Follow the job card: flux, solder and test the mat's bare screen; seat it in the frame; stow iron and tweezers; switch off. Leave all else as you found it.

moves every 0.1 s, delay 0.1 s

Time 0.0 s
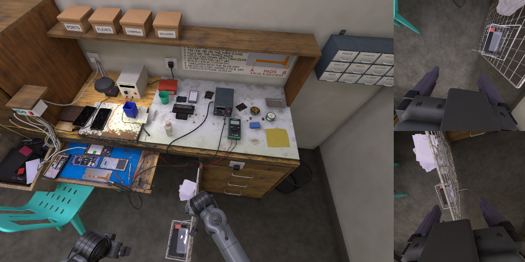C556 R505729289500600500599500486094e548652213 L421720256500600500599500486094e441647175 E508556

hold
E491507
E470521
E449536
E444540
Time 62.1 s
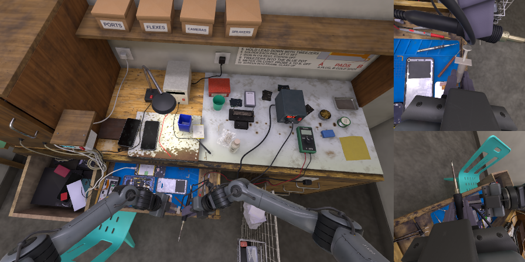C566 R485729251433570475426436519020e590644239 L472747256549586487475500403016e400638223 E494566

R494511502 L500505500
R496507502 L499503499
R497504501
R498503500 L501499499
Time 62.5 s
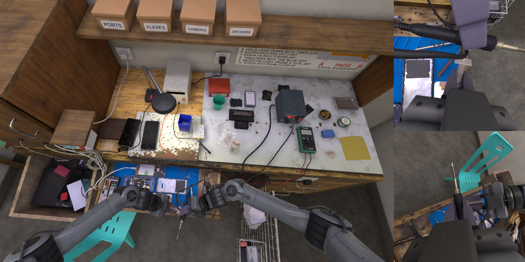C566 R484732252433570475426436519020e586644239 L471749257548587488476500403016e400638223 E494566

R498503500 L502499499
R498504500
R498504501
R498504501
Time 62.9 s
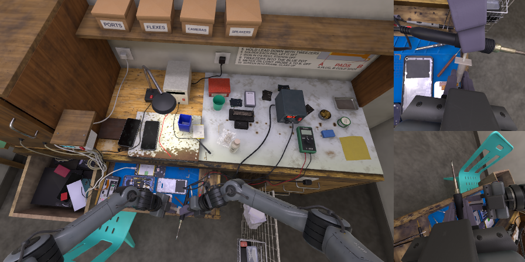C566 R483733252433570475426435519020e585645240 L471749257548587488476500403016e400638223 E494566

R498504500
R498503500
hold
hold
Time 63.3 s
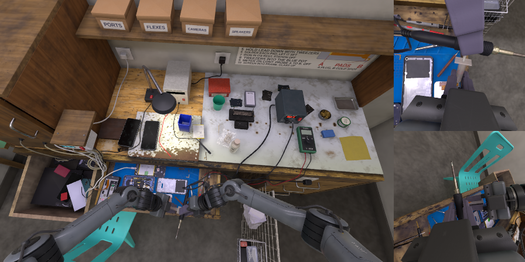C566 R482734252433570475426435519020e585645240 L471749257548587488476500403016e400638223 E494566

hold
hold
hold
R507492498
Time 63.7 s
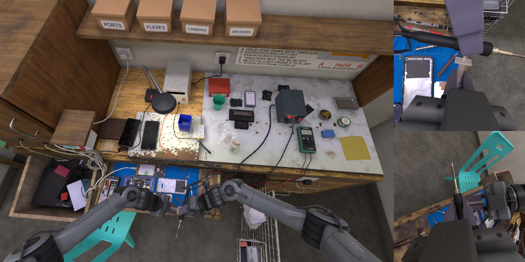C566 R482734252433570475426436519020e585645240 L471749257548587488476500403016e401638223 E494566

R517482495500502499500 L502498499
R532476489498507496500 L501491501
R543474482496512492500 L499483502500501500500
R551478476493519487500 L495479506503507502500
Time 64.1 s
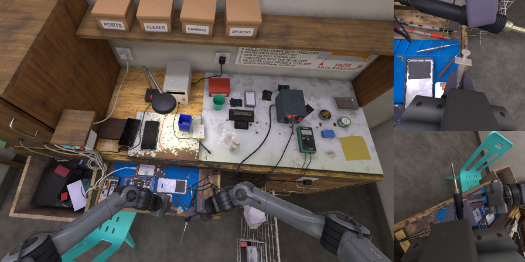C566 R495724247435574480424441528020e601641233 L472744257548587488475501403016e398637223 E494566

R555483472491526484500 L493478511507513504500
R557486470490528482500 L489477518511520506500
R558487470490528482500 L485474523514526508500
R558486471491528482500 L483472528516528509500
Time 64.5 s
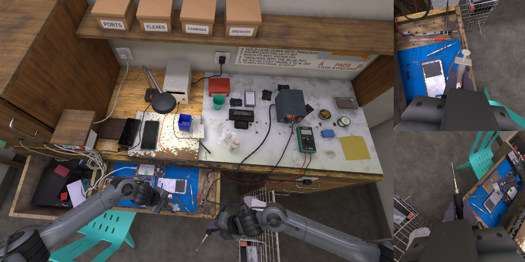C566 R520717234451587492432468566020e622629218 L467734264537592490447512416016e393631229 E494566

R557486470491528482500 L484472528516529509500
R556487469491527482500 L484472527516529509500
R551488472491524483500 L484471528517529510500
R538490479493518488500 L483471528517529510500
